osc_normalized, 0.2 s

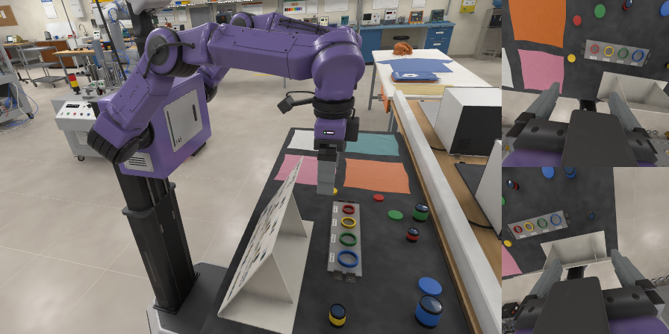R 603 -270 1196, 1 0 -100, 0 -100 0, 94. L 593 161 1167, 1 0 -100, 0 -100 0, 94. Base. Camera 637 -775 1502, -31 81 -50, 94 32 -7

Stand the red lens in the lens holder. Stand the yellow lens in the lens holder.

[0.000, 0.000, 0.000, 0.000, 0.000, 0.000, -1.00, 0.000, 0.000, 0.000, 0.000, 0.000, 0.000, -1.00, 0.224, 0.000, 0.002]
